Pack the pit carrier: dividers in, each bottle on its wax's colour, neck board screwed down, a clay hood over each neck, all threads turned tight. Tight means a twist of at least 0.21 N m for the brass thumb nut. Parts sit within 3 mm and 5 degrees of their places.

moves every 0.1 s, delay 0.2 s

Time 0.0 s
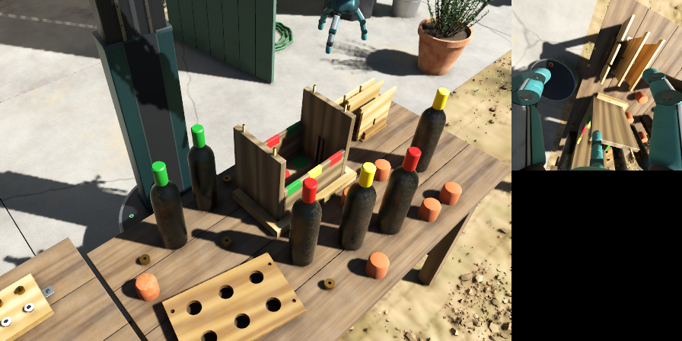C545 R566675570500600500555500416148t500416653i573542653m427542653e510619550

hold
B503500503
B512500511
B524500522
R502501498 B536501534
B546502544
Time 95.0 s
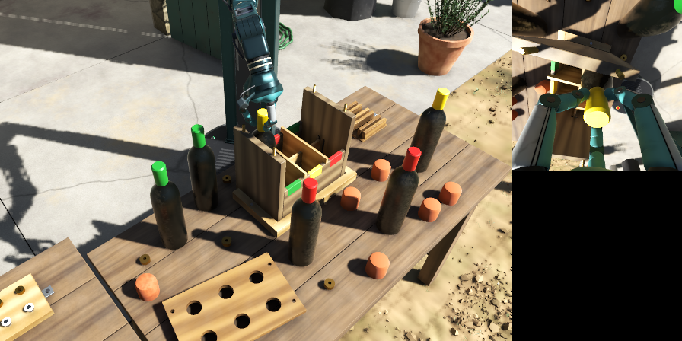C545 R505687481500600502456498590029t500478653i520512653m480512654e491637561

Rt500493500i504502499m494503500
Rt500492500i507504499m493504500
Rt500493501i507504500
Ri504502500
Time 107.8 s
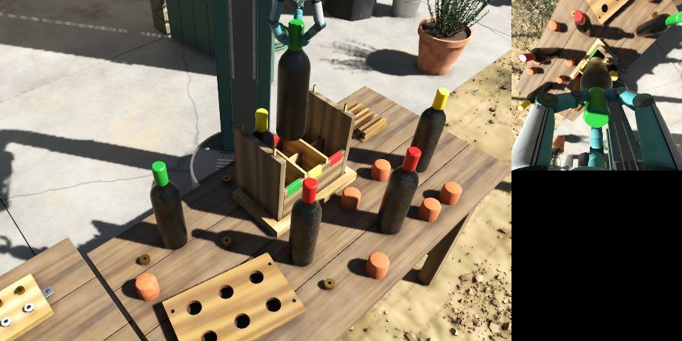C545 R524620467500600500420500560026t500479650i518510650m481511651e500602530

R496535501499497500500
R492535500
R491530500500499500500
R492523500t500519491i474486483
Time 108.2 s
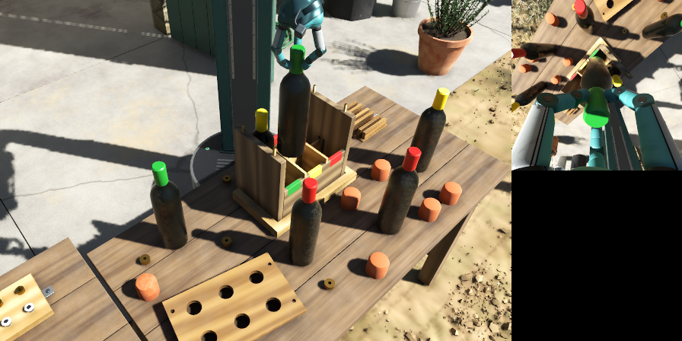C545 R523637467500600500418500557026t500479650i518510650m481511651e499613534

R493516501500499500500
R496507502
hold
hold
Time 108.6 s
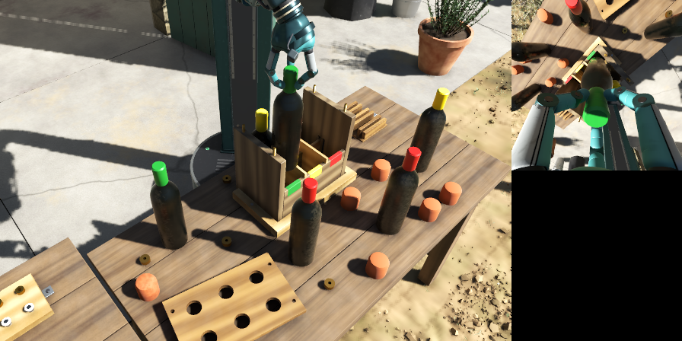C545 R520646466500600501417500556026t500479651i518510650m481511651e497618535

hold
hold
hold
R499494502
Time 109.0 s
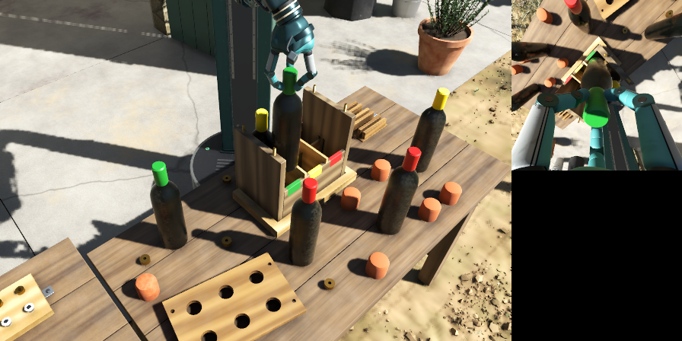C545 R520646466500600500417500556026t500479651i518510650m481511651e497618535

hold
hold
R500494502
hold
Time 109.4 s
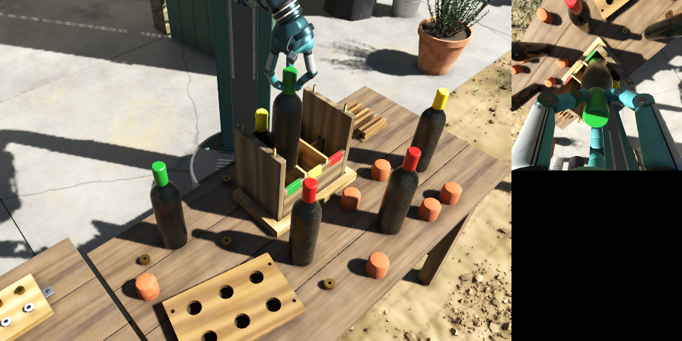C545 R520646466500600500417500556026t500479651i518510650m481511651e497618535

hold
hold
hold
hold
hold
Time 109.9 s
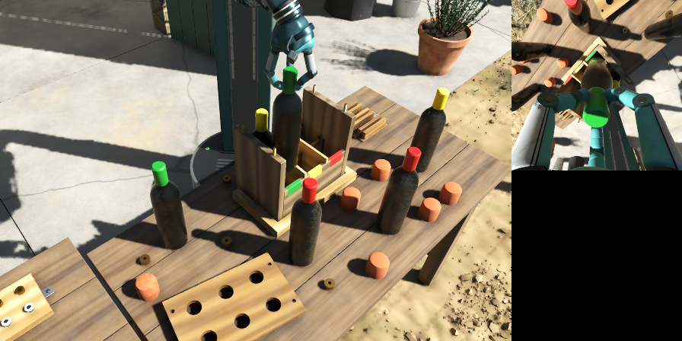C545 R520646466500600500417500556026t500479651i518510650m481511651e497617535

hold
hold
hold
R498497501
R496500500
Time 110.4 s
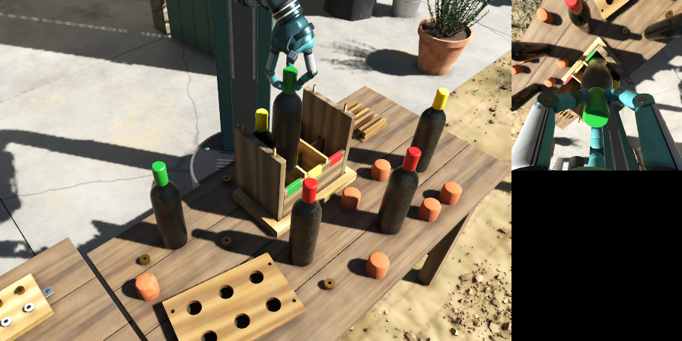C545 R520646466500600500417500556026t500479651i518510650m481511651e497617535

R495502499499500499500i474486482
R495502499i474486482
R496502500i474486482
R497503501i474486482
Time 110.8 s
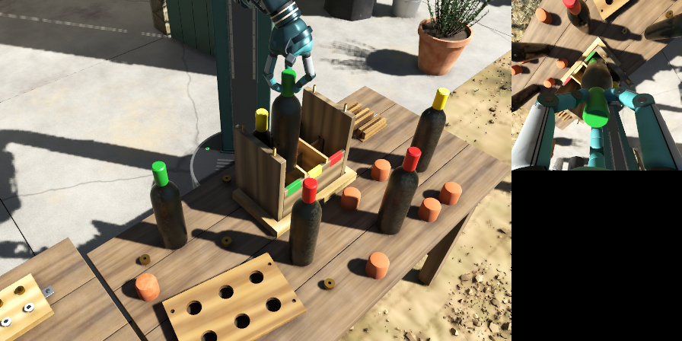C545 R519648466501600500417501556026t500479651i518510650m481511651e496618535

R499506501i474486482
R499509502i474486482
R500510502i474486482
R500509501i474486482
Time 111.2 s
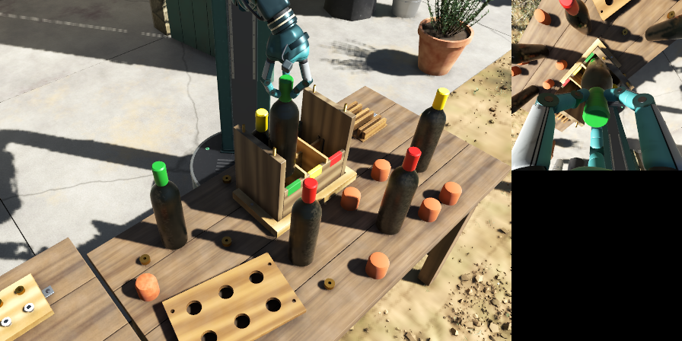C545 R518652465501600500417501556026t500479651i518510650m481511651e495620536

R501506500i474486482
R502504499i474486482
R502503499i474486482
R500507501i474486482
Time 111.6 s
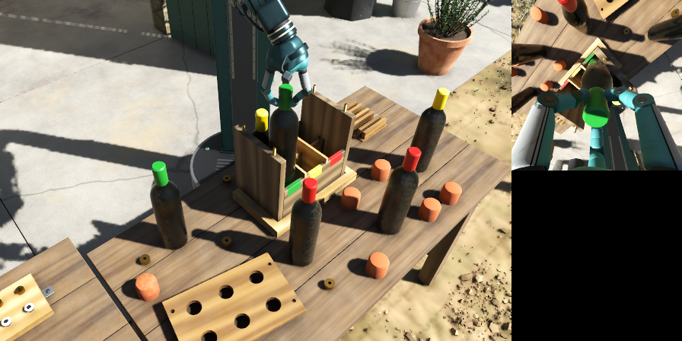C545 R519658465501600500417501556026t500479651i518510650m481511651e495622537

R499519503i474486482
R498531505i474486482
R498539505499500499500i474486482
R498540504i474486482
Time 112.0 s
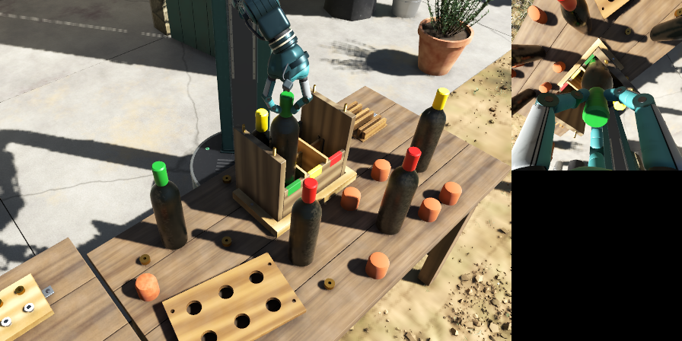C545 R519666465501600500417501556026t500479651i518510650m481511651e495626539

R498533504i474486482
R499522504i474486482
R499511503i474486482
R499505502i474486482m528483480
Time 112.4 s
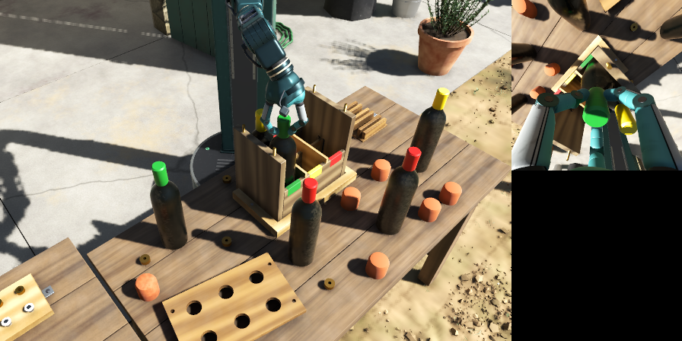C545 R518683466502600499417502556026t500479651i518510650m481511651e494631542

R500499501i474486482
Ri474486482
Ri474486482
Ri474486482
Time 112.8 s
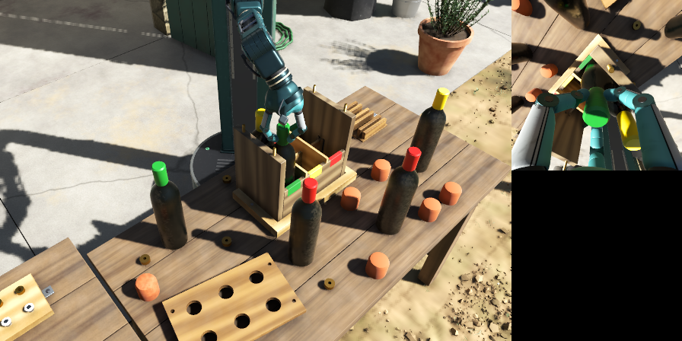C545 R518687466502600499417502556026t500479651i518510650m481511651e494631543

Ri474486482
R499495501i474486482
Ri474487482
R499497501i474487482
R499501501t500514493i479490488m522487487
Rt500505498i493496497m508495497
Rt500499500i501500500m499500500
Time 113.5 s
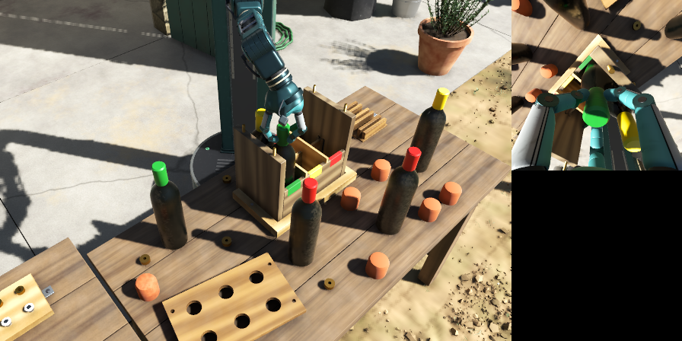C545 R518688466502600499417502556026t500479651i518510650m481511651e494631543

Rt500499500
Rt500499500i501501500m499501500
Rt500499500i502501500m498501500
Rt500495499i505503500m494503500
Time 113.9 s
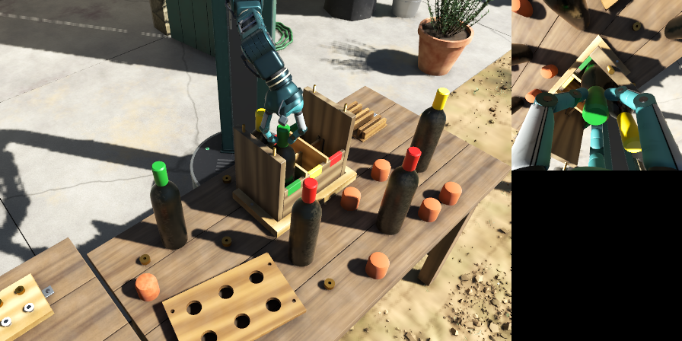C545 R518687466502600498417502556031t500475652i520511651m480512652e494631542

Rt500493500i506504501m494504500
Rt500493500i506503501
hold
Rt500499501i503501501m498501501
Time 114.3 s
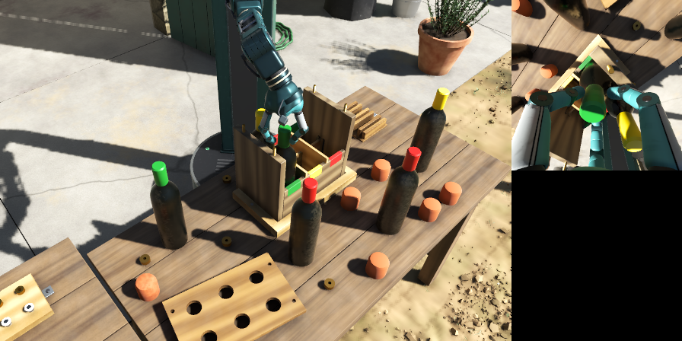C545 R518687466502600499417502556044t500468652i525515652m474515652e494631542

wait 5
R500500500
R500501499
hold
R500501499
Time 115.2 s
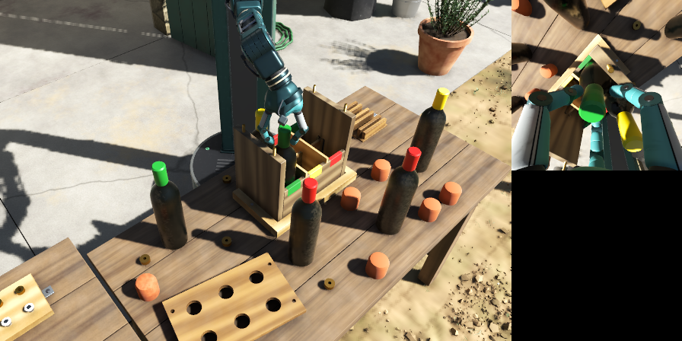C545 R518687466502600499417502556048t500467653i528516652m472516653e494631542

hold
hold
R502491499
R504481498
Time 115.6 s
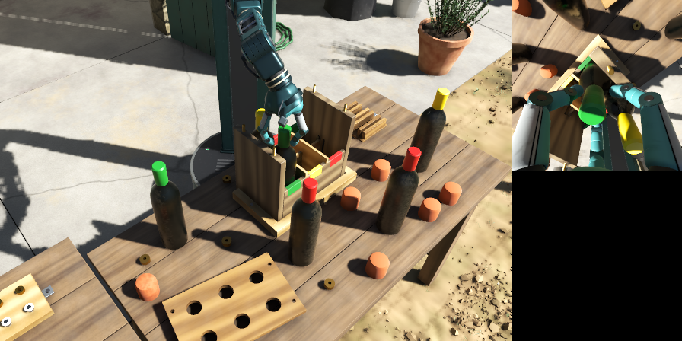C545 R518688466502600499417502556048t500467653i528516652m472516653e494631542

R504471497
R501467499t500499500i501501500m499500500
R497470499500501500500
R492479499500502499500
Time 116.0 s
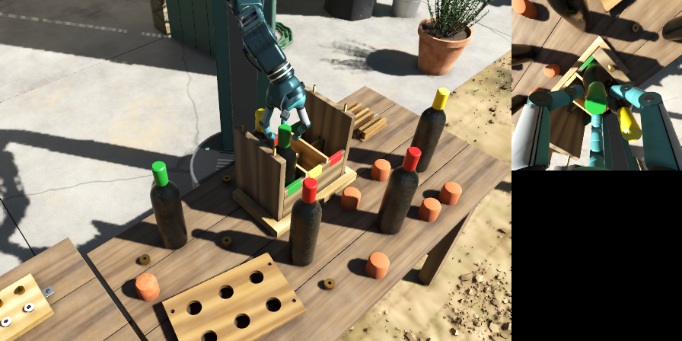C545 R519679465502600498417502556048t500467653i528516652m472516653e495628541

R480489498500506498500
R468496497501509498500
R457501497501513498500
R450503496501515498500
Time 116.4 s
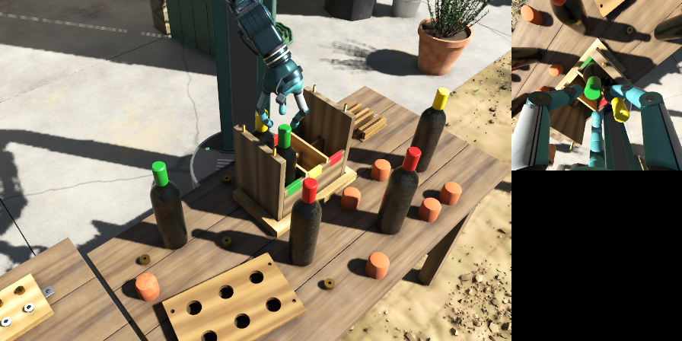C545 R514671465503600498420504561050t500467653i529516653m471517653e491629540

R447504498502516499500
R448503500502516500500
R452503501502516501500
R457502502502515502500
